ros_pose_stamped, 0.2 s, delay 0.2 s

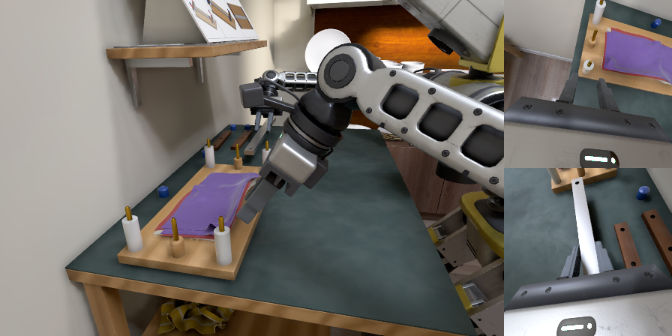R 543 -240 54, 0 76 -65, 100 1 0, 28. L 431 372 125, 57 0 -82, 0 -100 0, 36. Base. Camera 335 738 342, 23 -89 -39, -97 -23 -3
right_pose: {position: {x: 0.5430, y: -0.2403, z: 0.0542}, orientation: {x: -0.640, y: -0.644, z: -0.296, w: 0.297}}
right_gripper: {position: 0.0276}
left_pose: {position: {x: 0.4307, y: 0.3723, z: 0.1251}, orientation: {x: 0.954, y: 0.002, z: 0.301, w: 0.000}}
left_gripper: {position: 0.0359}
base: {forward: 0.0000, left: 0.0000, turn_left: 0.000}

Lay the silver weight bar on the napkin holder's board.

right_pose: {position: {x: 0.5444, y: -0.2326, z: 0.0860}, orientation: {x: -0.639, y: -0.644, z: -0.297, w: 0.297}}
right_gripper: {position: 0.0002}
left_pose: {position: {x: 0.4304, y: 0.3722, z: 0.1252}, orientation: {x: 0.954, y: 0.002, z: 0.301, w: 0.001}}
